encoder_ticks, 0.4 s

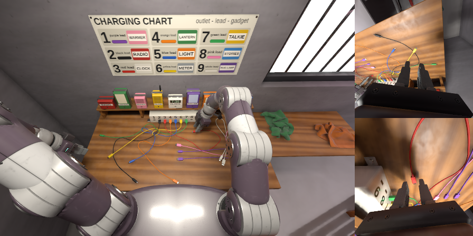R joints 0 57 16 71 25 43 -122, 529 -123 862, -7 29 -95, -98 -21 1, 29. L joints 56 21 5 122 30 38 -109, 301 419 1028, 24 -20 -95, 48 87 -6, 23. Torso joints 750. Base. Head 0 52. Camera 18 1 1619, 61 0 -79, 0 -100 0
2047,2697,2225,2859,2334,2537,664,29,2682,2285,2101,3435,2390,2482,808,23,750,0,0,2048,2047,2640

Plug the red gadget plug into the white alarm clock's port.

2047,2731,2235,2838,2346,2512,646,25,2683,2285,2101,3435,2390,2482,808,23,750,0,0,2048,2046,2640
